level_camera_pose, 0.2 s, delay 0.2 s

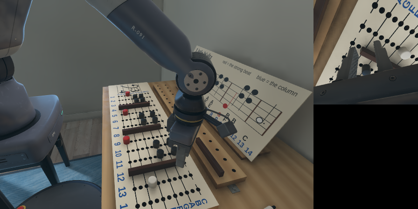R 72 329 298, -1 100 0, -44 -1 -90, 30. Base. Camera 383, 1 50 86, 100 -1 0
R518582324499600500456499410030 B500500500

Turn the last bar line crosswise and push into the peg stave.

R526582329499600500431499427030
